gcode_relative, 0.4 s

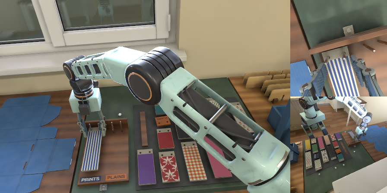R 646 260 54, 0 1 -100, -35 -94 0, 55. Camera -15 299 703, 73 -28 -62, -40 -91 -5

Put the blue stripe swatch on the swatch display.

G91 G1 X0.2 Y0.0 Z-14.4 A0.3 B-0.2 C0.0 S68.0
